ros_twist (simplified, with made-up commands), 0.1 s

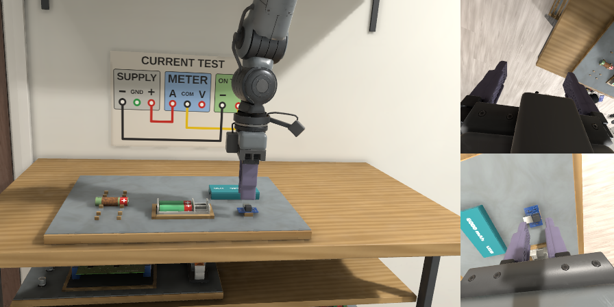R 218 -580 875, 0 0 -100, -94 33 0, 28. L 391 -34 1080, 0 0 -100, 0 -100 0, 94. Base. Camera -493 -211 1145, 88 -41 -24, -41 -91 6

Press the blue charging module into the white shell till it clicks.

right_twist: {linear: {x: -0.003, y: -0.017, z: -0.001}, angular: {x: 0.01, y: 0.01, z: 0.10}}
right_gripper: {position: 0.028}
left_twist: {linear: {x: 0.000, y: 0.000, z: 0.000}, angular: {x: 0.00, y: 0.00, z: 0.00}}
left_gripper: {position: 0.094}
cmd_vel: {linear: {x: 0.000, y: 0.000}, angular: {z: 0.00}}
